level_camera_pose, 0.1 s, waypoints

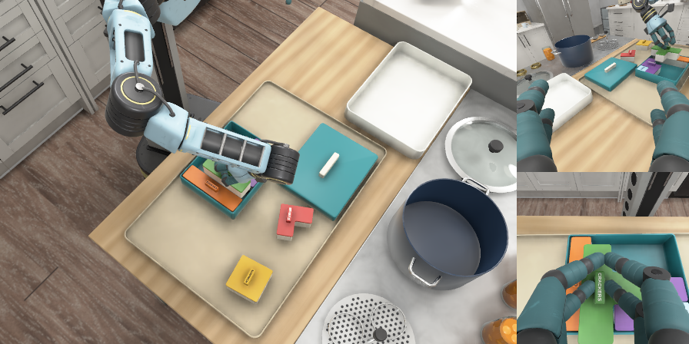R -66 939 512, -56 72 41, 59 0 80, 0, tips 19 -5 130, 19 8 131, -19 8 131, -19 -16 131. L 157 815 969, 17 27 -95, -98 15 -13, 112, tips 19 66 131, 19 -66 131, -19 -66 131, -19 66 131. Base. Camera 1065, 1 89 46, 100 -2 0
R483735378444572541559500580000t500500500i500500500m500500500r500500500 L539704492517527405402515487112t500500500i500500500m500500500r500500500 B500500500

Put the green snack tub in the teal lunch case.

R484735379t500502499i500497498m500493497r500506498 L539704492517527405402516487112
